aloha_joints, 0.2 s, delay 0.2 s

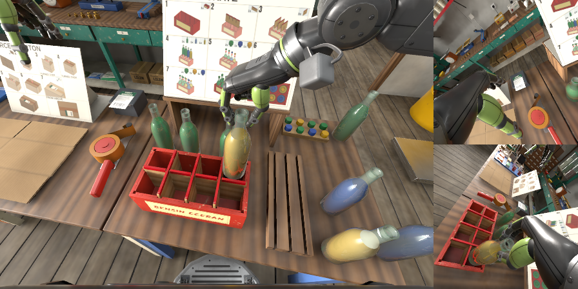R joints 121 45 -98 120 111 -54 9, 373 -48 335, 0 0 -100, 39 92 0, 18, tips 15 29 124, 24 63 125, 7 62 125, -10 42 56, -22 42 51. L joints 106 63 -70 87 81 -91 23, 522 388 416, 0 0 -100, -100 -1 0, 96, tips 15 12 123, 21 -106 124, 4 -106 125, -13 -107 122, -28 -104 102. Torso joints 457. Base. Head 0 52. Camera 99 1 600, 62 0 -79, 0 -100 0
[1.846, 1.103, -1.219, 1.519, 1.406, -1.581, 0.393, 1.00, 0.015, 0.012, 0.123, 0.021, -0.106, 0.124, 0.004, -0.106, 0.125, -0.013, -0.107, 0.122, -0.028, -0.104, 0.102, 2.116, 0.777, -1.717, 2.098, 1.933, -0.950, 0.149, 0.19, 0.015, 0.029, 0.124, 0.024, 0.063, 0.125, 0.007, 0.062, 0.125, -0.010, 0.042, 0.056, -0.022, 0.042, 0.051, 0.457, 0.000, 0.000, 0.000, 0.001, 0.901]

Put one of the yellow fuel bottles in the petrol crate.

[1.846, 1.104, -1.219, 1.520, 1.406, -1.581, 0.393, 1.00, 0.015, 0.012, 0.123, 0.021, -0.106, 0.124, 0.004, -0.106, 0.125, -0.013, -0.107, 0.122, -0.028, -0.104, 0.102, 2.100, 0.780, -1.728, 2.114, 1.905, -0.932, 0.161, 0.04, 0.017, 0.053, 0.116, 0.022, 0.050, 0.121, 0.006, 0.051, 0.120, -0.010, 0.042, 0.057, -0.022, 0.042, 0.051, 0.458, 0.000, 0.000, 0.000, -0.001, 0.899]
